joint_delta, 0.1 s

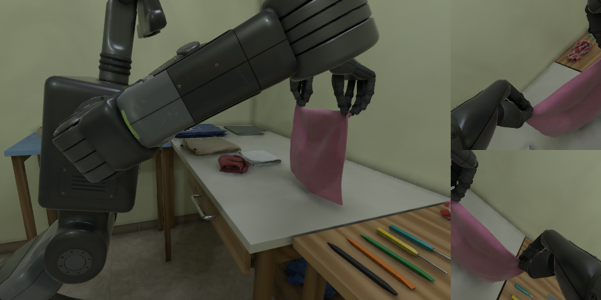R joints 134 31 -100 89 82 -67 53, 612 -91 1080, 17 3 -98, 97 18 18, 0, tips 15 39 125, 21 51 126, 5 53 127, -13 47 121, -28 49 110. L joints 139 32 -107 90 84 -65 56, 615 120 1079, 18 -1 -98, -98 10 -18, 0, tips 15 -42 124, 21 -48 125, 4 -53 126, -12 -47 121, -28 -49 109. Torso joints 174. Base. Camera 136 -632 1139, 27 93 -26, 96 -27 4

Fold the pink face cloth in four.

R497508498521491502514500t505534483i498481491m500489494r500500500l500500500 L498506499517494500512500t504470484i498516492m501512494r500500500l500499500
